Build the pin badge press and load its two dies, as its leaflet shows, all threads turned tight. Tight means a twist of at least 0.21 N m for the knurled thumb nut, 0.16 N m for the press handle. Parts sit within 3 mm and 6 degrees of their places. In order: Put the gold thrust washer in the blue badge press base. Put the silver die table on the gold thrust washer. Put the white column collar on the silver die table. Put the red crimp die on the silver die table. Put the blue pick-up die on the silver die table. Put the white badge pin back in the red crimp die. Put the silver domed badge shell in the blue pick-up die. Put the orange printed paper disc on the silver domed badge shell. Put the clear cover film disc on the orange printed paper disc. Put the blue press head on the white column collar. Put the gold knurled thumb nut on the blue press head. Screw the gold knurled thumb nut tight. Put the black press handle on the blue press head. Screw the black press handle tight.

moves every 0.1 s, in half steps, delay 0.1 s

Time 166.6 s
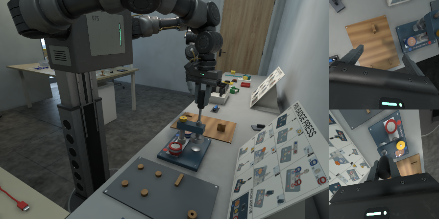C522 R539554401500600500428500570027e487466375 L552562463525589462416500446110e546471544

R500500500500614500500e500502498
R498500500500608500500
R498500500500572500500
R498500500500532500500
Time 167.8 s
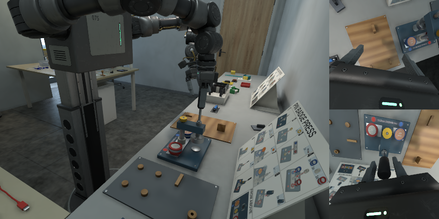C522 R539554402500600500510500600046e487468375 L552562463525589462416500446110e546471544

R498498500500494500500
R498498500500454500500e496482503
R500494500500420500500
R500470500500434500500
R500440500500472500500
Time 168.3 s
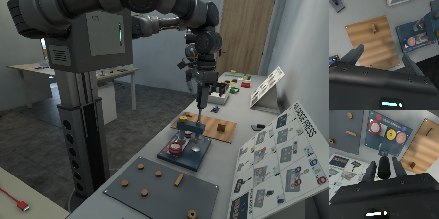C522 R539554401500600500481500598046e486465375 L552562463525589462416500446110e546471544

R497412496500494500500
R488404492500496500540e476426500
R463424474500488500540e461430466
R436456453500478500540e450446430
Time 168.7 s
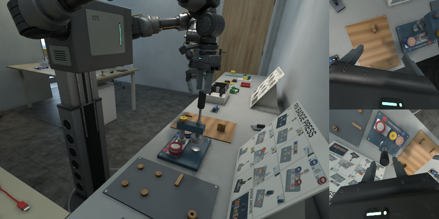C522 R539538401500600500468500595046e483454376 L552562463525589462416500446110e546471544

R419484436502470500540e444466407
R416496432502468502540
R412500433500468502528
R415500436500468500500
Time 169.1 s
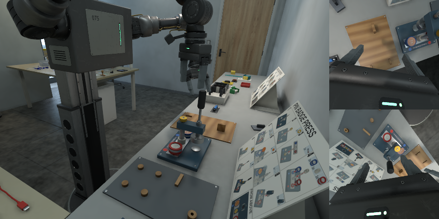C522 R524533390501600500451500587096e472445359 L552562463525589462416500446110e546471544

R422500443500470500500
R432500452500474502500
R458500469
hold
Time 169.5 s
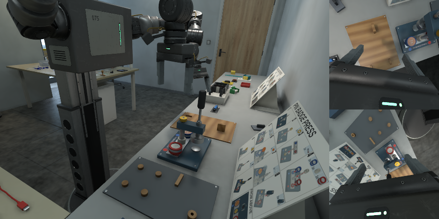C522 R508533378501600501434500575110e460443344 L552562463525589462416500446110e546471544

hold
hold
hold
hold
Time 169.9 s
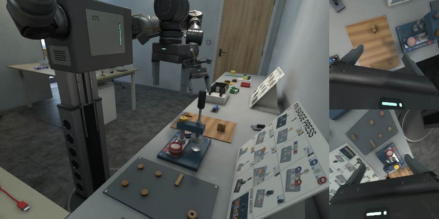C522 R507533376500600501432500574110e458443342 L552562463525589462416500446110e546471544

hold
R497500496500498500500
hold
hold
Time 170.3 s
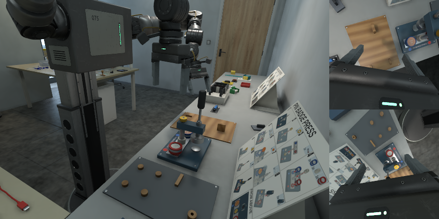C522 R506533376500600501432500573110e458443342 L552562463525589462416500446110e546471544

hold
hold
hold
hold
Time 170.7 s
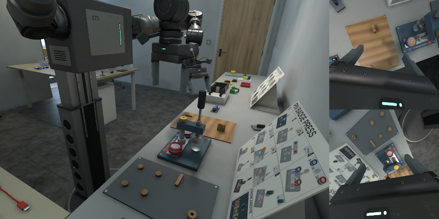C522 R506533376500600500432500573110e458443342 L552562463525589462416500446110e546471544

hold
hold
hold
hold
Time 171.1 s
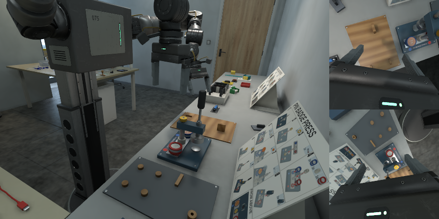C522 R506533376500600500432500573110e458443342 L552562463525589462416500446110e546471544

done
